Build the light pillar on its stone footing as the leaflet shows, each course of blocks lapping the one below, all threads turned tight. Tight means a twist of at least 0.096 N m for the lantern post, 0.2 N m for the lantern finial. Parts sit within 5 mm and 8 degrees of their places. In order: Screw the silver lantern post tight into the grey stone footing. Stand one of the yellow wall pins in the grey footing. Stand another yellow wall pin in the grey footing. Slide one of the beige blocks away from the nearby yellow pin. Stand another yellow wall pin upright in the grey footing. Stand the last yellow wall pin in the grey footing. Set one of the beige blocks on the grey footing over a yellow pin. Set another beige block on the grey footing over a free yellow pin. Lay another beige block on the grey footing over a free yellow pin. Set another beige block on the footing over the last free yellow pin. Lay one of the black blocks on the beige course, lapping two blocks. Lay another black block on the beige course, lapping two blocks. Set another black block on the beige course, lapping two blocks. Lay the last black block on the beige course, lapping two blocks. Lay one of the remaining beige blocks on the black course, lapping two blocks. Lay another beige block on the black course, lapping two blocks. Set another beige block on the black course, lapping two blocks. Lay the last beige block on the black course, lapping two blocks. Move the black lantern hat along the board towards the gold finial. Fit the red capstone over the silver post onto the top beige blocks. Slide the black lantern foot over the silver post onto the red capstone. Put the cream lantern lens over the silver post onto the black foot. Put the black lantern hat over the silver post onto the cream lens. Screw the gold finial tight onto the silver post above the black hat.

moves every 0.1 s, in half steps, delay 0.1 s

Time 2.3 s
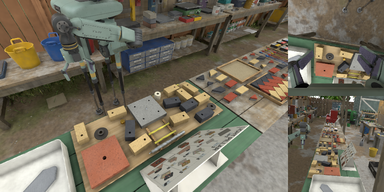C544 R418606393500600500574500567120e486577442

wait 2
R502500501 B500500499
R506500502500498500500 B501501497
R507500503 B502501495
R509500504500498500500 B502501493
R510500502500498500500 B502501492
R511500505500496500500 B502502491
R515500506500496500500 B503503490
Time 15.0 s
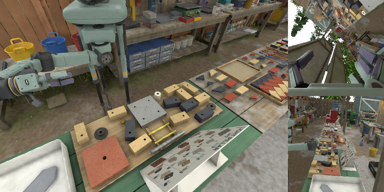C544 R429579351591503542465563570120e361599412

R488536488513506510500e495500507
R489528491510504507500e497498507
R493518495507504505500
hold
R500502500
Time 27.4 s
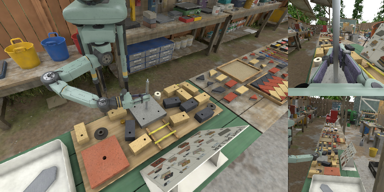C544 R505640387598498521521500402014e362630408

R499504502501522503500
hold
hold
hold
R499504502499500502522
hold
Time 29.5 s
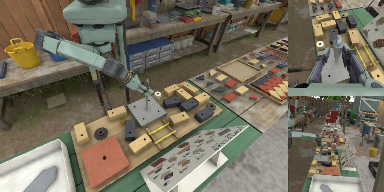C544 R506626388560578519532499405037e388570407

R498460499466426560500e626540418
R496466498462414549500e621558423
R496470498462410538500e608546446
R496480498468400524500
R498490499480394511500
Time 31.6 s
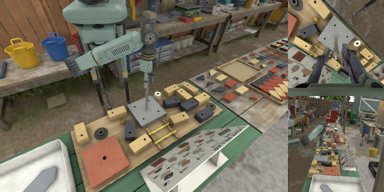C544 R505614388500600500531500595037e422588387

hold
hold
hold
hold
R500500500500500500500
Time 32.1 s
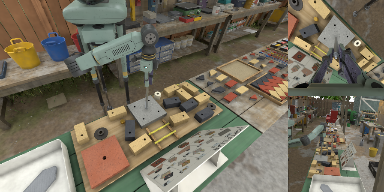C544 R505614387500600500532500595014e422588387

hold
hold
R500500500500508500500
R502500501500548500500
R502500501500592500500
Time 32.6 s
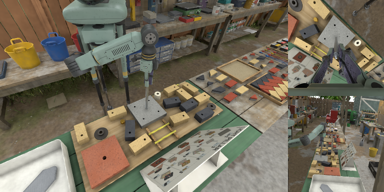C544 R506614387500600500544500590014e422587387

R500500500500614500500
R500500500500620500500e483452525
R502500501498622499500
R502500501498622499500e495478513
R502500501500620500500e500498500
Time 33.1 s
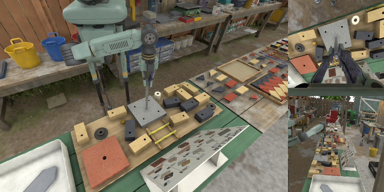C544 R505614388500600500599500515014e419577392

R502500501500620500500e501502498
R502500501500618500500e502506496
R502500501500618500500e501504498
R501500498501622498500e500502500
R500500500498620499500e498502499
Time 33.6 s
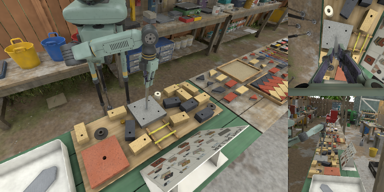C544 R505614388500600500550500413014e419577392

R500500500498620499500e499496502
R501500498500620500500e500500500
R501500498500620500500e501504498
R500500500498618499500e500500500
R500500500498620499500e501502498
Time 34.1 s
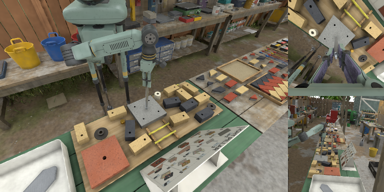C544 R506614388500600500455500411014e419577392

R500500500500618500500e499496502
R500500500500618500500e500500500
R500500500500618500500e499498502
R500500500500620500500e499498502
R500500500500620500500e502506496
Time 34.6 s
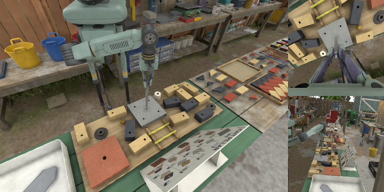C544 R506614388500600500400500509014e419577392

R500500500500618500500e498502499
R500500500500618500500e500500500
R500500500500620500500
R500500500500610500500e493472517
R499500502500572500500
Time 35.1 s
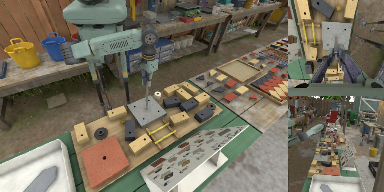C544 R506614388500600500459500591014e418574394

R500500500500530500500
hold
hold
R500500500500498500520
hold
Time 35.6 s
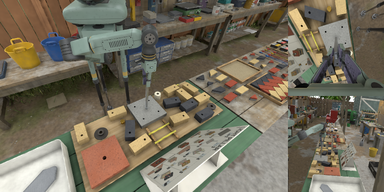C544 R506614387500600500472500596014e418573394

hold
hold
hold
hold
R500500500500492500500
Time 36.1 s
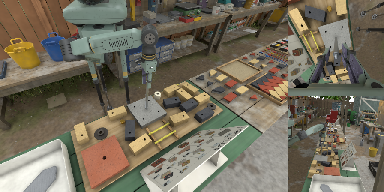C544 R506614388500600500471500596034e418573394

R500500500500452500500
R500500500500408500500
R500500500500386500500
R500500500500380500500e513548475
R499500502500380500500
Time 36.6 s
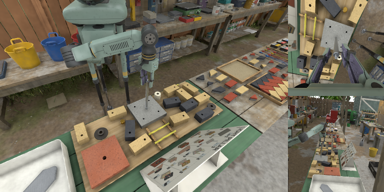C544 R506614388500600500413500549034e420581390

R500502500500382500500
R500502500500380500500e505514493
R500500500500380500500e501504498
R500498500498380499500e502496501
R500500500500380500500e499494502
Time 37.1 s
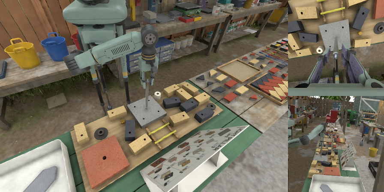C544 R506614388500600500416500446034e421586388

R500502500499378502500e502498501
R500500500500380500500e500500500
R500500500500382500500e501504498
R500500500500380500500e497494503
R500500500500380500500
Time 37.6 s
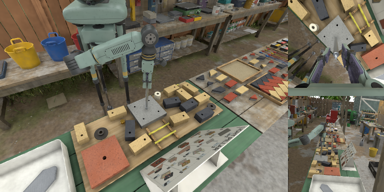C544 R506614388500600500510500400034e421586388

R500500500500382500500e502498501
R500500500500380500500e500498500
R500498500500382500500e497492503
R500500500500382500500e503504499
R500502500500382500500e500500500
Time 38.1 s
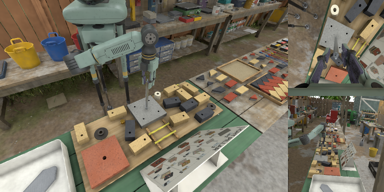C544 R506614388500600500588500452034e421585388

R500500500500380500500e499498502
R498498499500382500500e499496502
R500500500500380500500e503502499
R500500500500390500500e503500499
R500500500500426500500
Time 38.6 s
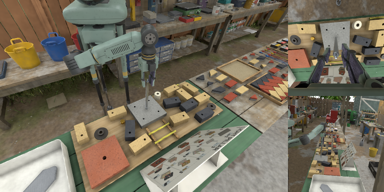C544 R506614388500600500578500562034e421586388

R500500500
hold
hold
R500500500499500502466
hold
hold
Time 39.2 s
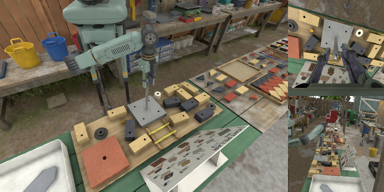C544 R506614388499600500570500572033e422586387

hold
hold
hold
hold
hold
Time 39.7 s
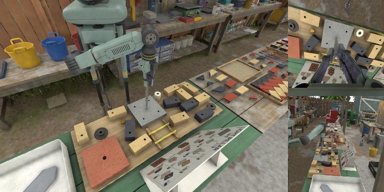C544 R505614388499600500570501571014e422586388

R500500500501508498500
R500500500501548498500
R502500501500592500500
R502500501500614500500e484454523
R502500501498618499500
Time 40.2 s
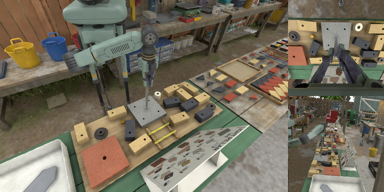C544 R505614388500600500590500544014e421583389

R502500501498618499500e493478512
R502500501500618500500e498494504
R500500500501618498500e500500500
R500500500500618500500e500508496
R503500499500620500500e501502498
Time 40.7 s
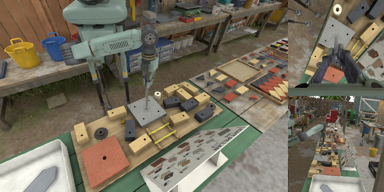C544 R505614388500600500574500433014e419577392

R503500499500620500500e501502498
R500500500498618499500e498502499
R500500500498620499500e497498501
R501500498498620499500e500500500
R501500498500620500500e500502500
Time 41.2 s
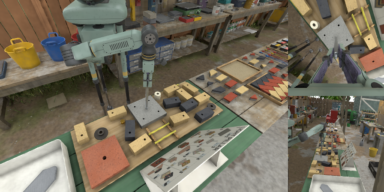C544 R506614388500600500486500401014e419577392

R500500500500620500500e500502500
R500500500500622500500e500502500
R500500500500620500500e499496502
R500500500500620500500e500500500
R500500500498620499500e497496501
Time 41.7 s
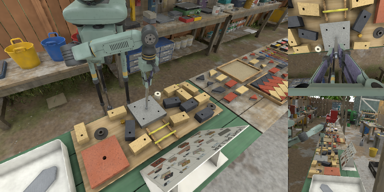C544 R506614388500600500406500466014e419577392

R500500500500620500500e500500500
R500500500500620500500e500500500
R500500500500618500500e499498502
R500500500500620500500
R500500500500610500500e491466520
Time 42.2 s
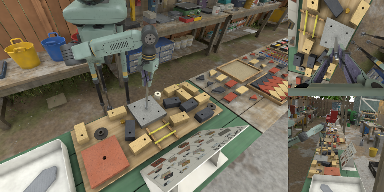C544 R506614388500600500434500575014e418575393

R500500500500570500500
R500500500500526500500
hold
hold
R500500500500500500520
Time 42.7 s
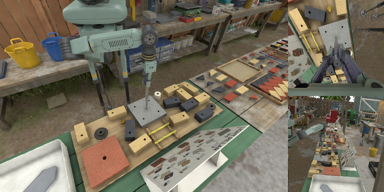C544 R506614387500600500472500596014e418572395

hold
hold
hold
hold
hold
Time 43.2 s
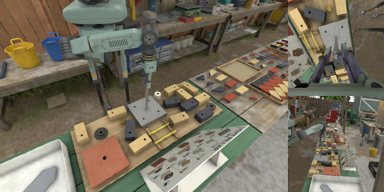C544 R506614388500600500472500596034e418572395

R500500500500492500500
R500500500500450500500
R500500500500404500500
R500502500500380500500
R500502500500376500500e514550473
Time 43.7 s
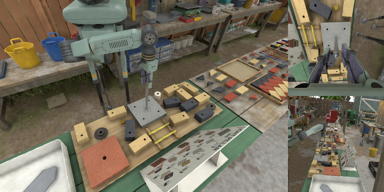C544 R506614388500600500432500573034e419578391

R500500500500380500500
R500500500500376500500
R500500500499376502500e508518491
R501500503499376502500e505506498
R500500500500376500500e499498502
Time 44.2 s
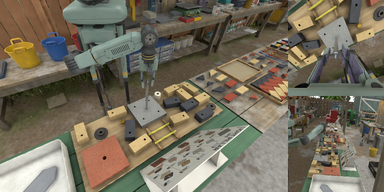C544 R506614388500600500404500472034e421586388

R500500500500376500500e501504498
R498500499500376500500e498500499
R500500500500376500500e499496502
R500500500500378500500e500500500
R500500500500378500500e499496502
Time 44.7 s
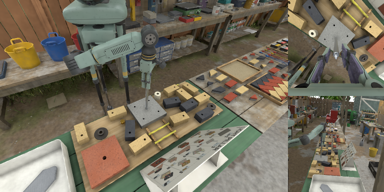C544 R506614388500600500484500401034e421586388

R500500500500376500500e501504498
R500500500500378500500e500500500
R500500500500376500500e503502499
R500500500499376502500e499496502
R500500500500376500500e503504497
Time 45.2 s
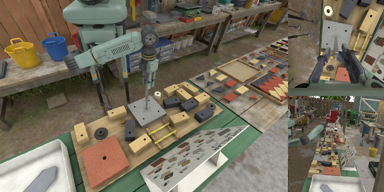C544 R505614388500600500582500442034e421586388

R500500500500376500500e500500500
R500500500500378500500e499498502
R500500500500386500466e499496502
R500500500500426500500
hold
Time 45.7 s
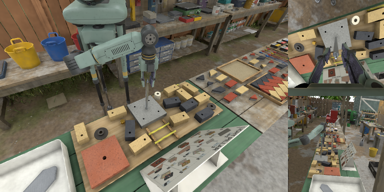C544 R506614388500600500593500536034e421586388

hold
hold
R500500500500500500500
hold
hold
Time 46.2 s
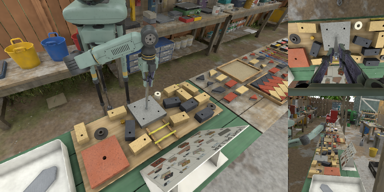C544 R505615388500600500588500548014e421586387

R502500501500508500500
R502500501500550500500
R502500501500594500500
R502500501500616500500
R500500500500624500500
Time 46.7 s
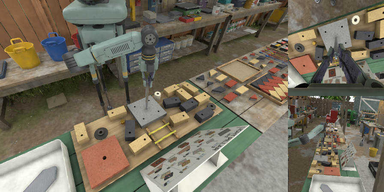C544 R505615388500600500599500516014e420583389

R500500500500626500500e492476514
R502500501500624500500e498494504
R503500499500620500500e501496503
R500500500500624500500e500500500
R500500500498624499500e501504498
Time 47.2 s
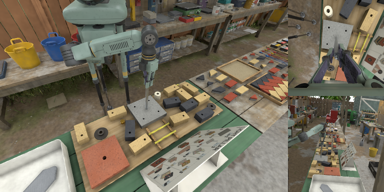C544 R505615388500600500548500412014e419577392

R501500498500624500500e500500500
R501500498500624500500e503500499
R500500500500622500500e499494502
R500500500500624500500e500500500
R500500500500626500500e501504498
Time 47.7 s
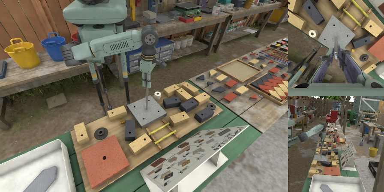C544 R506615388500600500452500412014e419577392

R500500500500622500500e500500500
R500500500500622500500e500500500
R500500500500624500500e497496503
R500500500500622500500e502498501
R500500500500624500500e502506496
